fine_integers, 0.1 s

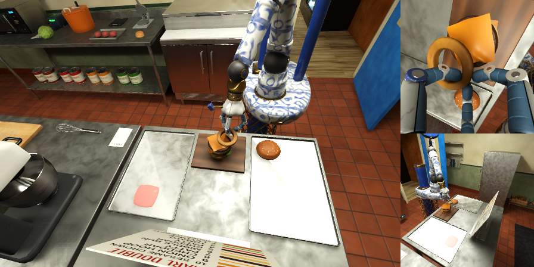R 390 -177 141, 30 -7 -95, -93 22 -31, 18, tips 0 -19 133, 14 9 131, -14 8 132. Base. Camera 924 -136 755, -62 -20 -75, -19 98 -10
38997,-17688,14069,-18099,22979,-3551,1828,0,-1868,13300,1381,864,13136,-1413,842,13189,0,0,0

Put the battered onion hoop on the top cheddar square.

37759,-20736,12530,-17722,24191,-2640,372,0,-1654,13176,1263,750,13079,-1222,672,13067,-1,0,0
